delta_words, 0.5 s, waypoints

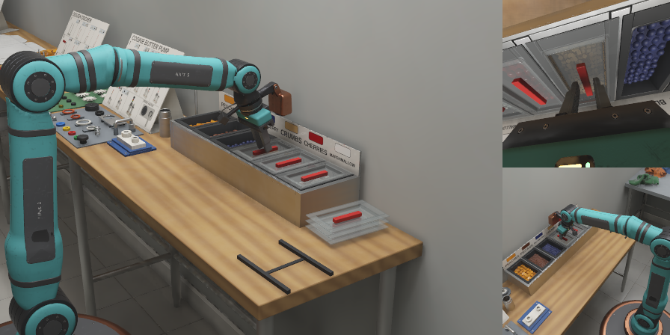R 33 671 1794, 28 94 19, -55 0 83, 26. Camera 782, 0 38 92, 100 1 0

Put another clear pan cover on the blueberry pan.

R right 36 up 48 near 75 cw 1 open 4
